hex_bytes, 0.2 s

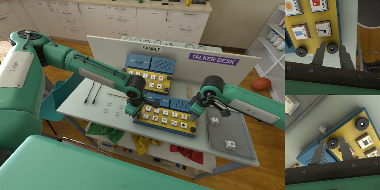R 260 521 303, 0 100 -1, -68 -1 -74, 32. L -27 521 307, 0 100 0, -55 0 -84, 32. Base. Camera 572, 0 76 65, 100 0 0

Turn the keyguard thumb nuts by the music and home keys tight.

8078018007FE80D36AB507F88048057FE80B2F3B50800800800
